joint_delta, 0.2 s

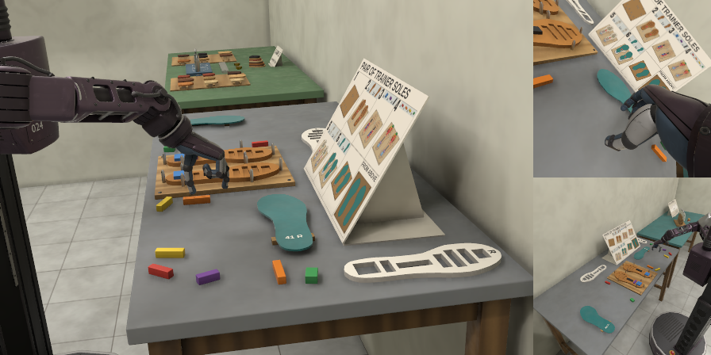R joints 103 48 -111 116 63 -49 51, 501 -98 96, 0 0 -100, 87 49 0, 33, tips 13 9 105, 13 71 105, 5 37 62, -9 34 56, -18 33 50. Torso joints 606. Base. Camera 825 -1136 502, -19 92 -34, 98 18 -5

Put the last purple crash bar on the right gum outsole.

R506578479439609564294501t500499500i500501500m500500500r500500500l500500500 T499 B500500500
